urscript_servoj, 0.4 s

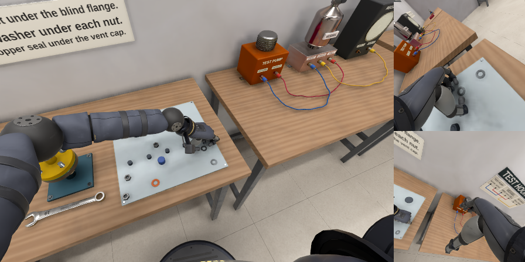R joints 132 59 -86 101 -86 98 -138, 479 -292 509, 0 0 -100, 100 0 0, 96, tips 15 -12 123, 21 106 124, 4 106 125, -13 107 122, -28 104 102. L joints 74 11 -105 80 83 -33 -9, 495 -105 -1, 0 0 -100, -21 98 1, 20, tips 17 -23 107, 17 -71 107, 6 -44 74, -10 -41 66, -22 -39 59. Torso joints 745. Camera 124 -13 603, 60 -10 -79, -17 -99 0
servoj([2.3003, 1.0338, -1.4967, 1.7628, -1.5001, 1.7061, -2.4057]) # right
rq_move(0) # right
set_thumb([0.015, -0.012, 0.123]) # right
set_index([0.021, 0.106, 0.124]) # right
set_middle([0.004, 0.106, 0.125]) # right
set_ring([-0.013, 0.107, 0.122]) # right
set_little([-0.028, 0.104, 0.102]) # right
servoj([1.2988, 0.1950, -1.8372, 1.3894, 1.4524, -0.5807, -0.1567]) # left
rq_move(202) # left
set_thumb([0.017, -0.023, 0.107]) # left
set_index([0.017, -0.071, 0.107]) # left
set_middle([0.006, -0.044, 0.074]) # left
set_ring([-0.010, -0.041, 0.066]) # left
set_little([-0.022, -0.039, 0.059]) # left
set_torso([0.745])

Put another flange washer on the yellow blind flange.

servoj([1.2928, 0.1934, -1.8373, 1.3832, 1.4516, -0.5775, -0.1617]) # left
rq_move(206) # left
set_thumb([0.017, -0.025, 0.106]) # left
set_index([0.017, -0.069, 0.107]) # left
set_little([-0.021, -0.039, 0.059]) # left
